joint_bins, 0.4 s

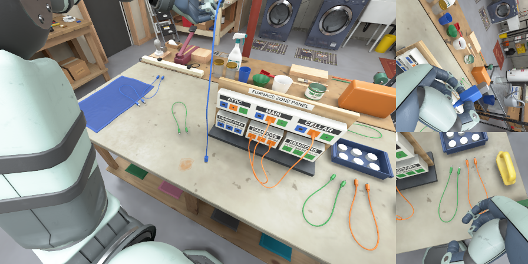R joints 154 54 33 84 70 -51 -6, 463 -335 347, -20 79 -58, 58 -38 -72, 20, tips 13 17 91, 14 62 92, 5 37 62, -8 34 55. L joints 170 -2 -46 94 -78 -9 126, 519 221 608, 49 -86 12, -64 -27 72, 4, tips 16 -27 91, 17 -48 92, 5 -38 53, -8 -36 47. Torso joints 830. Base. Head 32 49. Camera 120 40 680, 56 35 -75, 53 -85 0

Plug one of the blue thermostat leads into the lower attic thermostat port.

128 128 128 128 128 128 128 64 128 128 128 128 128 128 128 128 128 128 128 128 128 128 128 128 128 128 128 2 128 128 128 128 128 128 128 128 128 128 128 128 128 128 128 128 128 128
